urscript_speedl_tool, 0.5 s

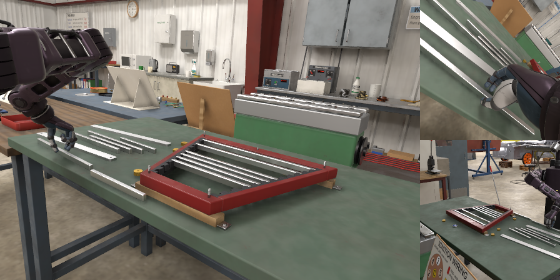R -461 309 900, 0 100 0, 63 0 78, 22, tips 12 22 105, 20 56 105, 5 56 105, -8 34 55, -18 33 50. Base. Camera 335, 2 27 96, 100 -7 0

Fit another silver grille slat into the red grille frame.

speedl(in_tool([0.001, 0.000, 0.010, 0.00, 0.00, 0.00]), a=5)
rq_move(217)
set_thumb([0.002, 0.012, 0.000])
set_index([0.000, -0.012, 0.000])
set_middle([0.000, -0.008, 0.000])
set_ring([0.000, 0.000, 0.000])
set_little([0.000, 0.000, 0.000])
set_base([0.000, 0.000, 0.000])
